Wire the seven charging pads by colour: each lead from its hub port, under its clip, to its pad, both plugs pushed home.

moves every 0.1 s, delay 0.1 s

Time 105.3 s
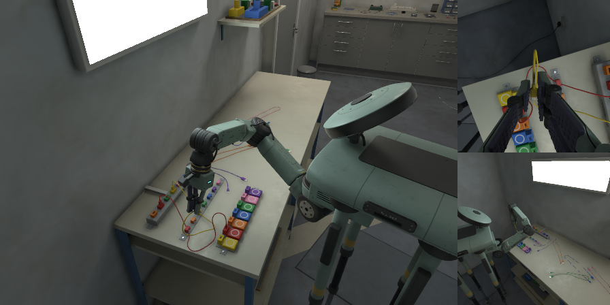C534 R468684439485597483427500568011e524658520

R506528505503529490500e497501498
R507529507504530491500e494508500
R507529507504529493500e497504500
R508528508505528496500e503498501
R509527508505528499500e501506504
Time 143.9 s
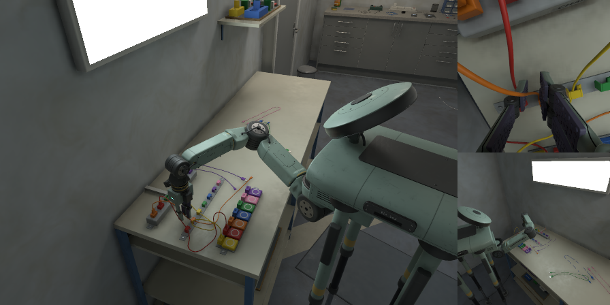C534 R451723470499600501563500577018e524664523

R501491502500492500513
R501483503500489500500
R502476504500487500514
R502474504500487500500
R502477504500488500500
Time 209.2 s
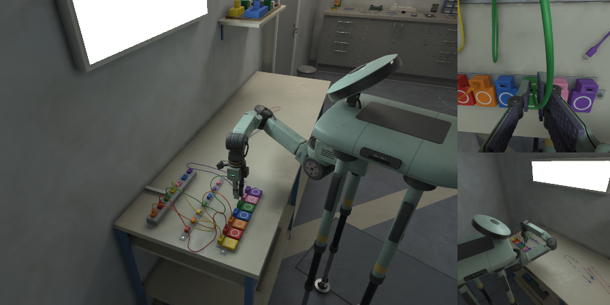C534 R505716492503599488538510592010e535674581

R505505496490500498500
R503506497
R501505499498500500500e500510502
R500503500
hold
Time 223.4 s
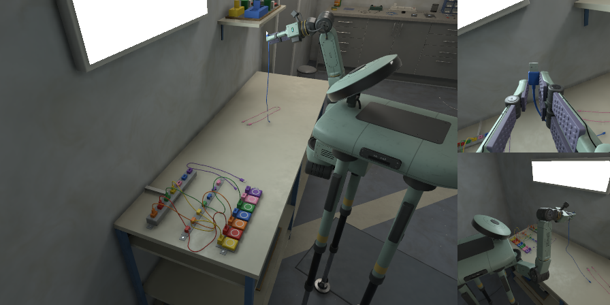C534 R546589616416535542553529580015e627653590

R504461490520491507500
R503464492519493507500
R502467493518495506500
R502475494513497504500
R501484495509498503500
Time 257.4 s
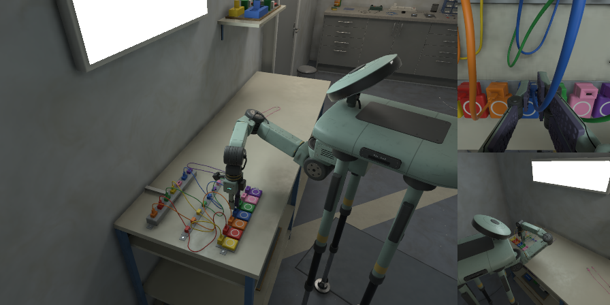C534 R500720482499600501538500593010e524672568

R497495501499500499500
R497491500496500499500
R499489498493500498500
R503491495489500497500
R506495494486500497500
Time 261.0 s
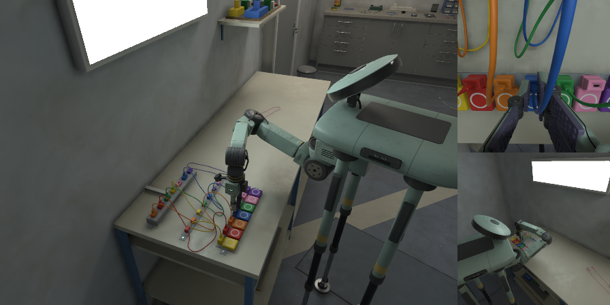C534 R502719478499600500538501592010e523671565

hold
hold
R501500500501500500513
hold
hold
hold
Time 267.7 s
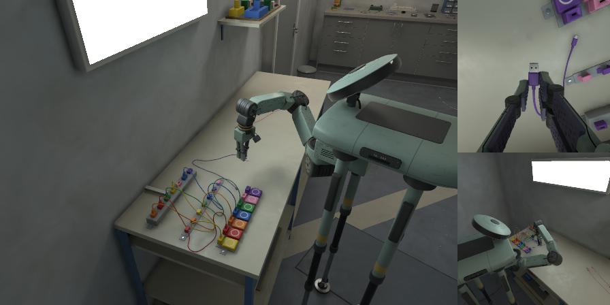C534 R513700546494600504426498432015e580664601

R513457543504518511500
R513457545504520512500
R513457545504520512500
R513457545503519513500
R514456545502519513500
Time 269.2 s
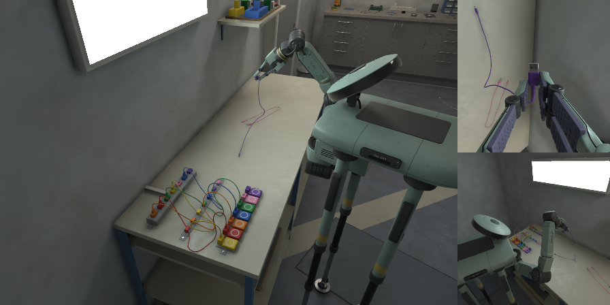C534 R534630609441573534432432527015e626656592

R510462511488516521500
R509464508487515521500
R509465506486514521500
R509464504486513522500e500501500
R508465503485512522500e499502501
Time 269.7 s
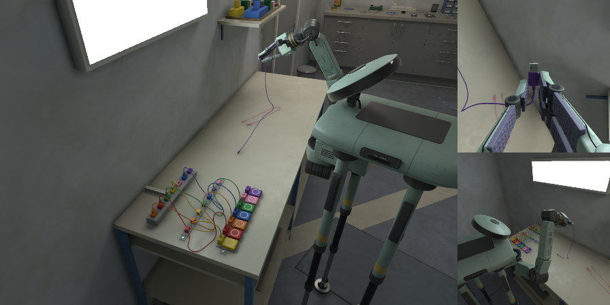C534 R540610614426556538473424559015e630654589

R508465504484511522500e501499499
R509465503483510522500
R510465503483509522500
R509465503482508522500e497498501
R509465503481507522500e494498502
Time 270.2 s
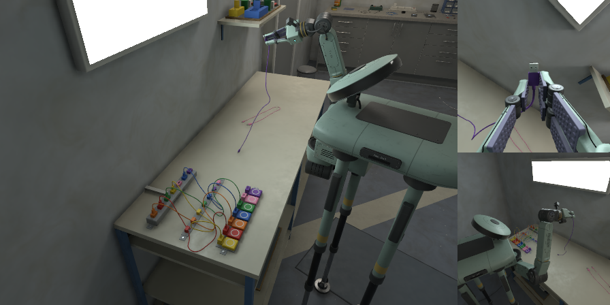C534 R545591616415535539514444582015e630653589

R508465503481506522500e496497500
R509465503482505521500e493498502
R509466502483503520500e487499505
R508470503483502519500e490498503
R506478503487502514500e496498500
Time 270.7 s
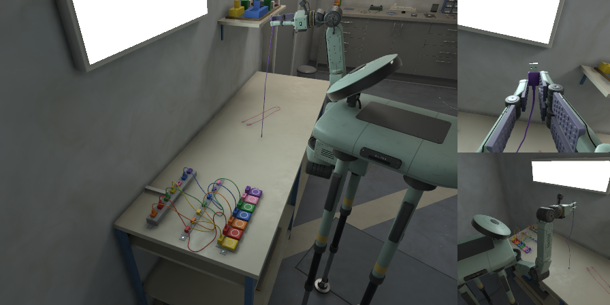C534 R549572617408514537535485592015e626652590

R504484501491501510500
R502492500
R500498501499500502500
hold
R500500500
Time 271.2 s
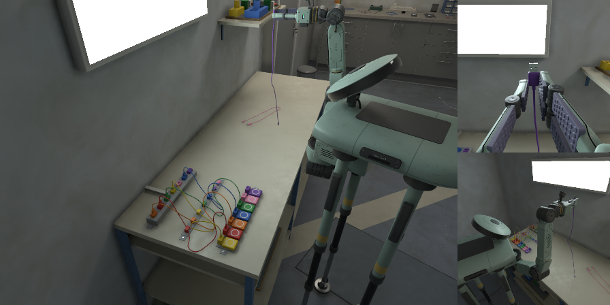C534 R551567618407507537537500593015e624651590

hold
hold
hold
hold
R500502499
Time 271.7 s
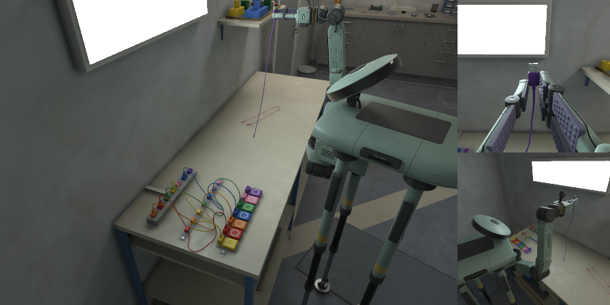C534 R551566618407507537537500593015e624651590

R497509494499500497500
R495518488497500493500
R491528481495500488500
R488537475494500485500e499498499
R487542471494500483500e496498501
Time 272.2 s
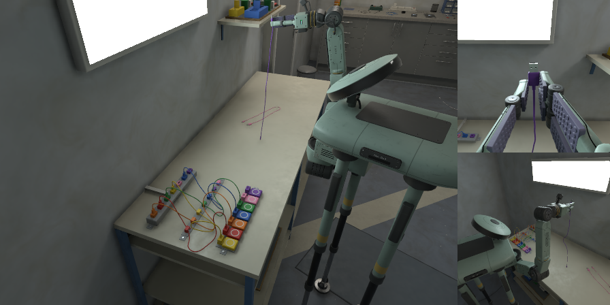C534 R548576611409521537537500593015e626651589

R487543471493500482500e497497499
R487544469494499481500e495496499
R486545468496498481500e492497501
R484545468498496481500e495497500
R483546467500494481500
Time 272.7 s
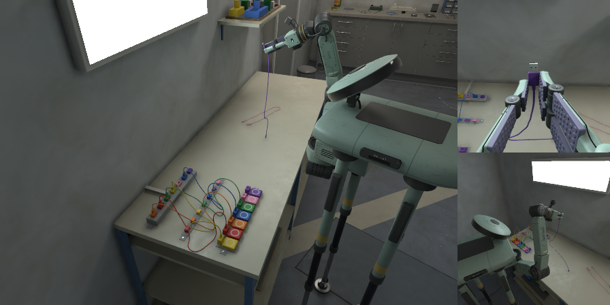C534 R541600595421552532536496593015e624651590

R484544467502492482500
R483544467503490482500
R482543468505487483500
R481544467507484483500
R480544467507483484500
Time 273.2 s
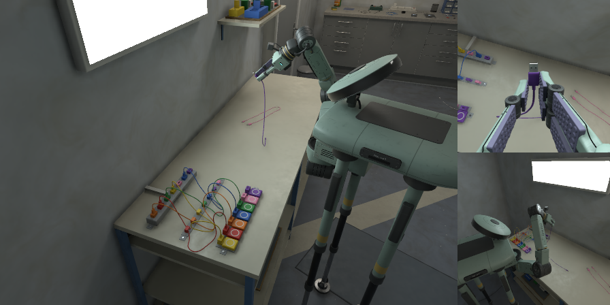C534 R531624577436573524515481597015e619650591

R479543468506483485500e474502508
R478543468504484485500
R476543470502487486500
R475542473499491486500
R473542474497494486500e465498502
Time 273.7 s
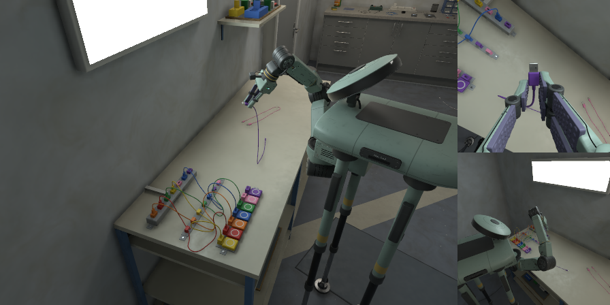C534 R519647560453587516482473594015e606650594

R470543475496497487500e458501502
R469542477495500487500e458501500
R468541479494503487500
R466541480494506487500e457499493
R465540482494508488500e449511496
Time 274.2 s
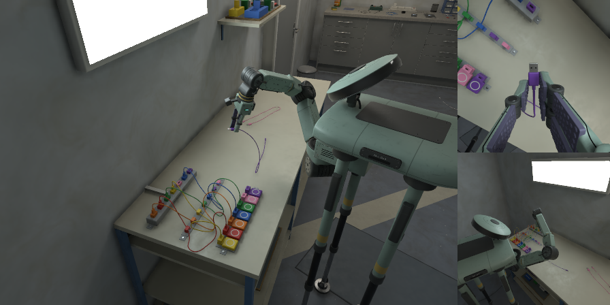C534 R503670548477597507476487596015e585649593

R465540483494510488500e447516495
R466538486495511489500
R469534489496512491500
R472530492496512492500
R475526494497511493500
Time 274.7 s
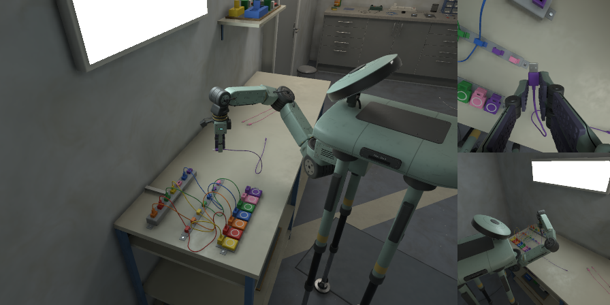C534 R485691540500600500493500600015e559654589

R476524494498511494500
R475524494498512494500
R475525496498513494500
R475525497499514494500
R476524497500514494500
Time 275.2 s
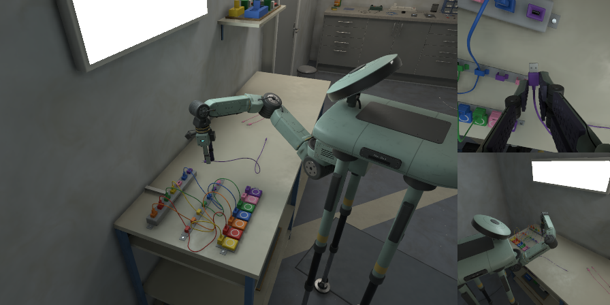C534 R472704537513599495516503599015e544659582

R477523496500514494500
R479520497500512495500
R483516498501510497500
R491509499
R497502500500501500500
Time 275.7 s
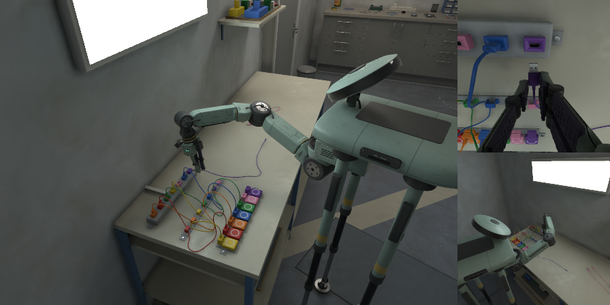C534 R461715535521597492537500593015e532666575

hold
R500500500500500500500
hold
hold
R498506502
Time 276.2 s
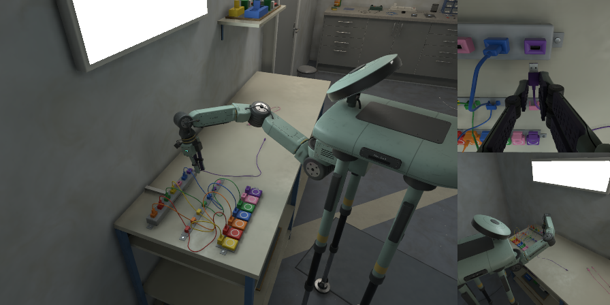C534 R461715535521597492537500593015e531666574

R496512503500501501500
R494510503
R495503503
R496497502501500501500
R497495501501500502500
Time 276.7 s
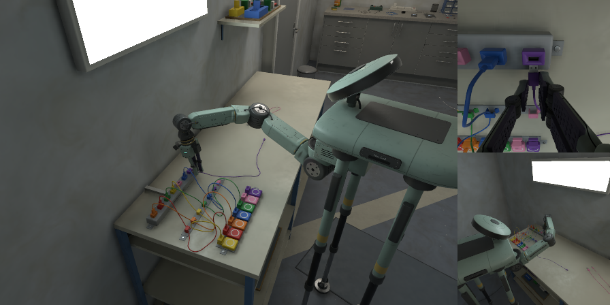C534 R459718537520598491538500592015e531668574

R496493501502500504500
R495491502502500506500
R494490503503500507500
R494491503503500508500
R493492503503500508500
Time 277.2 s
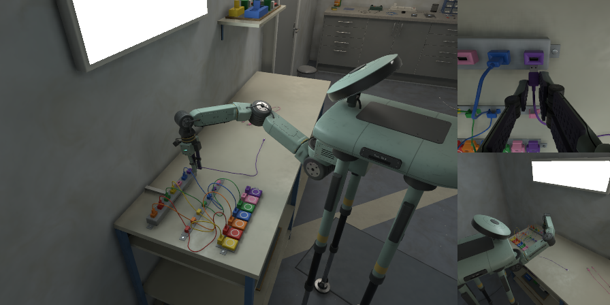C534 R457714537512599495538500593016e532665574

R493493503503500507500
R492494504503500507500
R492496503503500507500
R494498502
R498498501500500502490
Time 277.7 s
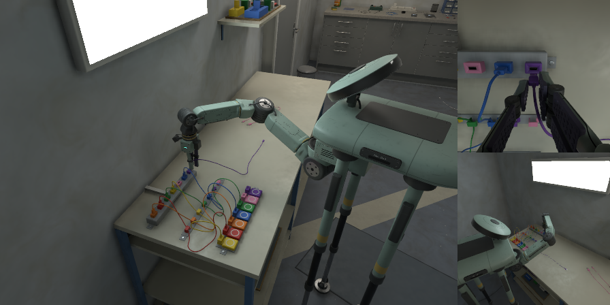C534 R454712539500600500538500593016e535662576

R500495500500500501500
R501493500500500501500
R498495502496500505500
R494500505493500509500
R494503504494500508500e510510515
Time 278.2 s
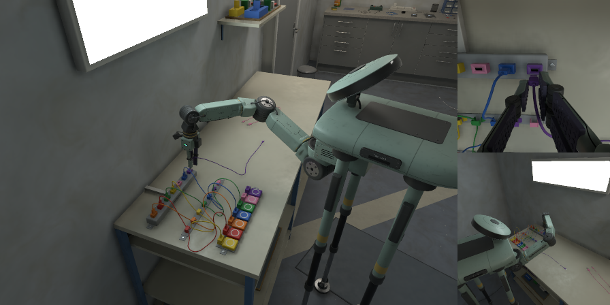C534 R453710539495600497538505592015e537661577

R496504501498500505500e504510509
R498504499501500503500e499511505
R500504500e499510504
Re499506502
hold
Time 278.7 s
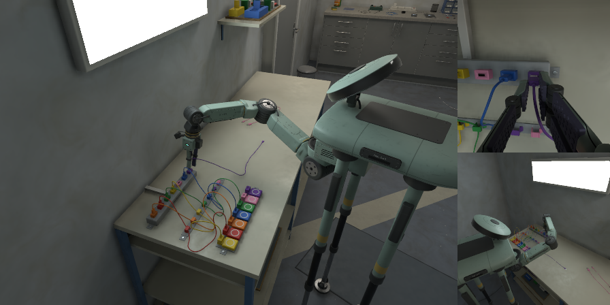C534 R451711540487599494537510592014e539666582

hold
R501501500
R502501500
R503501501
R503501501
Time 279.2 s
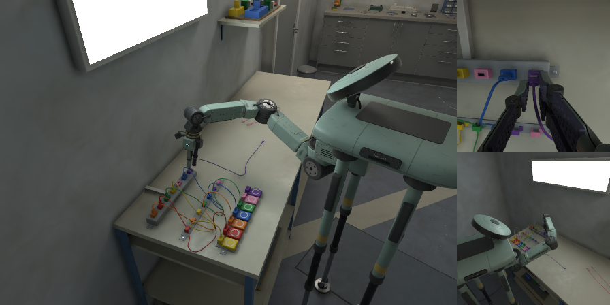C534 R452711540487599494537510592014e540667582

R502500502500500498500
R502500503501500496500
R500501502502500494500
R499501502504500492500
R498503500505500492500
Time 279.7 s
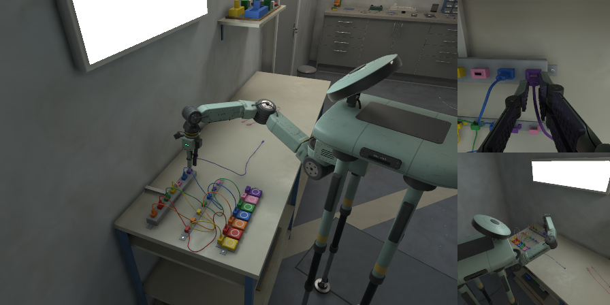C534 R452711540492600495538507592014e538666581

R497504499505500494500
R498503500
hold
hold
R500505501
R500508501
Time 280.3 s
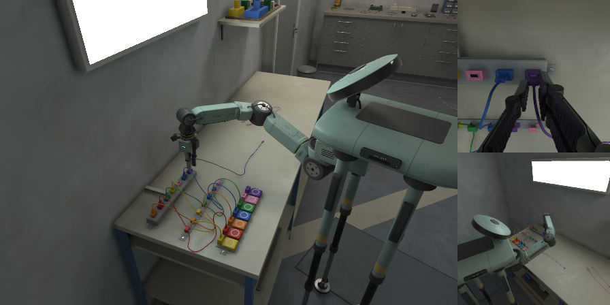C534 R451712540499600500538500593014e533666576

R500509501
R500511501500501499500
R500513501
R500514501
R500514501
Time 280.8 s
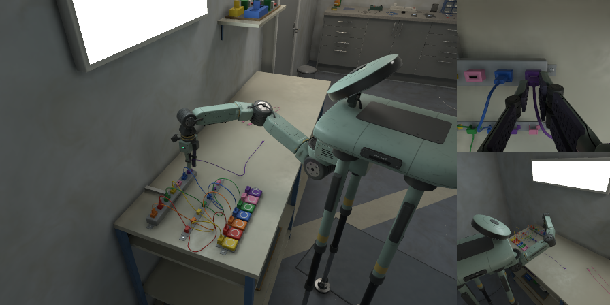C534 R451713540498600500538500592014e533666576

hold
hold
R500507501
R500504501
R500501501
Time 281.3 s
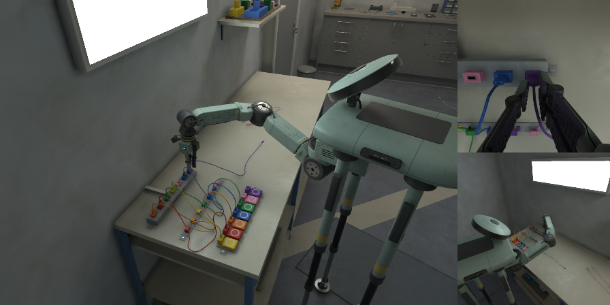C534 R451714540499600500538500592014e533666576

R501498501
R501497500
hold
hold
R501498501500500500512
hold
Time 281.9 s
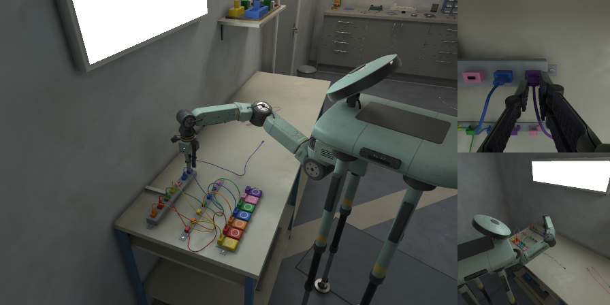C534 R451714540499600500538500592014e533666576

R501491500
R500482500
R501472499
R504467498
R510468495
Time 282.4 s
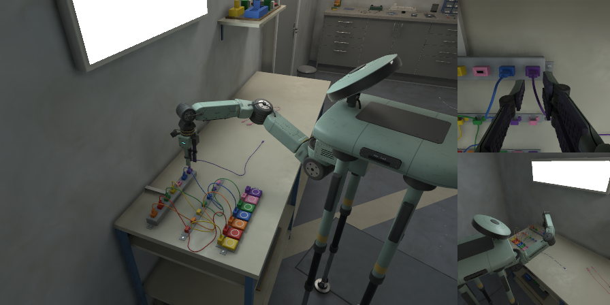C534 R452705540499600500538500592027e534663575

R514472494
R515479494
R512487496
R507495497
hold
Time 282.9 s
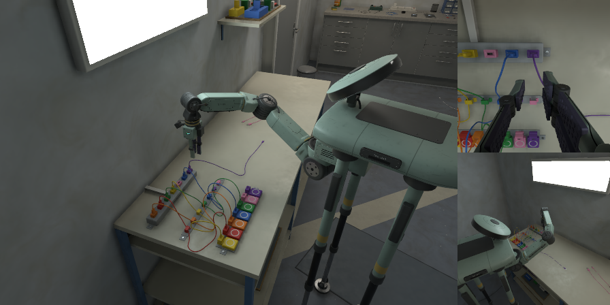C534 R458693537499600500538500592027e537656574

R500500500
hold
R501501500500499500494
R508505498500496500500
R517509497500493499500
R527513495500489499500
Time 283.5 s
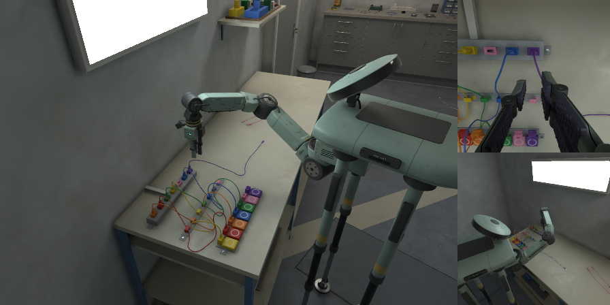C534 R460694537499600500536500593021e539656575

R533516493500486500500
R536518493500485500500
R536517493500485499500
R536518492500485499500
R534517493500486499500
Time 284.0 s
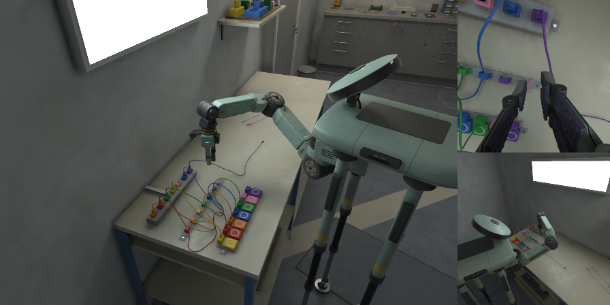C534 R477703533499600501512499599021e549659586

R528514495500488499500
R520510496499491499500
R510505497
hold
R500500500
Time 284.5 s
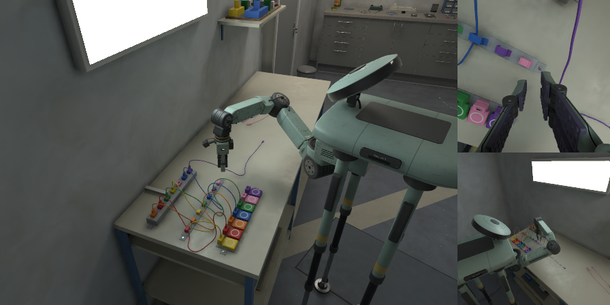C534 R490709531500600500494500600021e555663591

hold
R500500502
R500500511
R499501522
R498503529
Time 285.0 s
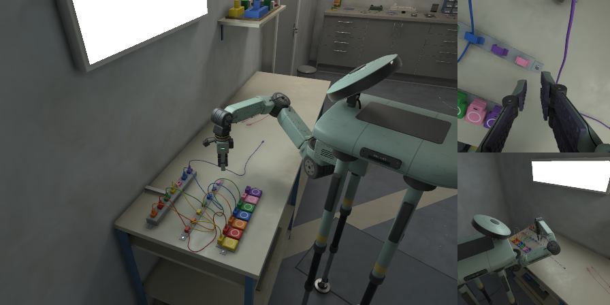C534 R490709534500600500494500600021e556663592

R498507530
R499514520
R500520510
R500522502501499500500
R500520501e499512504
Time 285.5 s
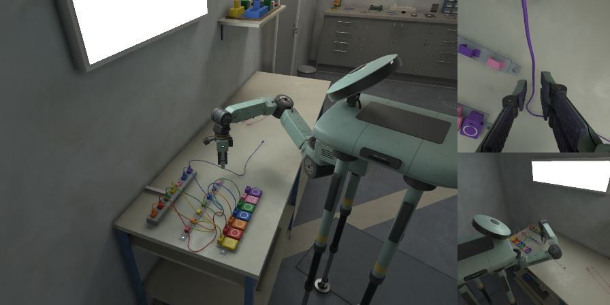C534 R489716544500600500494500600021e561668596

R500512500
hold
hold
R500500500500500500479
hold
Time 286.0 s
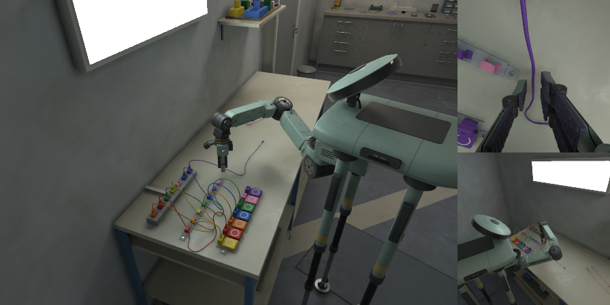C534 R489720544500600501493499600020e561671597

R500500500
hold
hold
hold
hold
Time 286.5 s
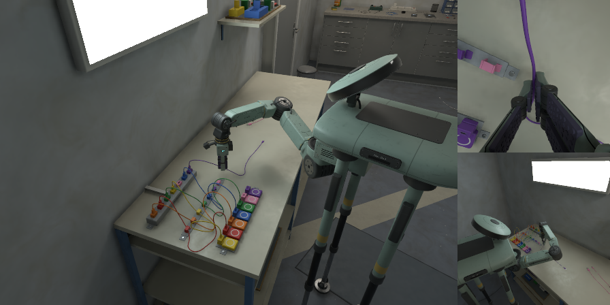C534 R489720544500600501493499600003e561671597

hold
hold
hold
R498492495500505501500
R496485489500510501500
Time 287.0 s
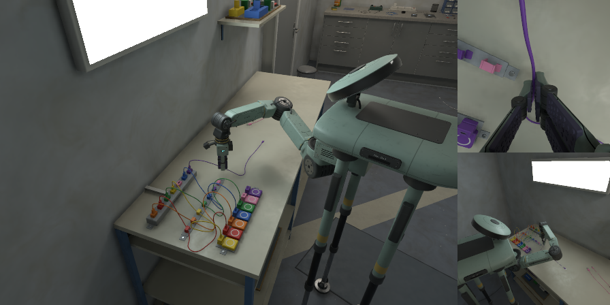C534 R489720544500600501494499600002e561671597

R492485478500514500500
R489491470500516500500
R488497465500517500500
R487500466500517500500
R485503469499516500500
